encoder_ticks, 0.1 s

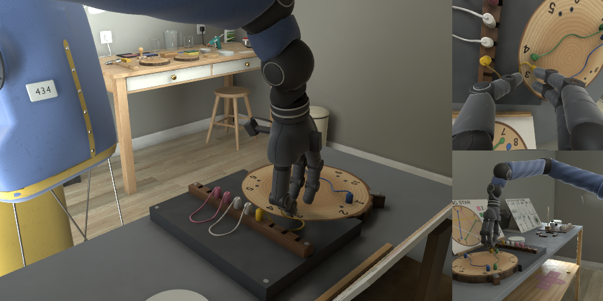R joints 116 30 -113 103 -61 22 85, 778 -43 40, 3 25 -97, 14 96 25, 18, tips 0 -21 177, 15 20 178, -15 20 178. Torso joints 481. Camera 958 -666 397, -43 82 -38, 89 46 -1
3371,2391,765,3223,1358,2299,3010,18,0,-21,177,15,20,178,-15,20,178,481

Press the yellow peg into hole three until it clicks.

3406,2385,758,3227,1330,2324,3012,18,0,-21,177,15,20,178,-15,20,178,482
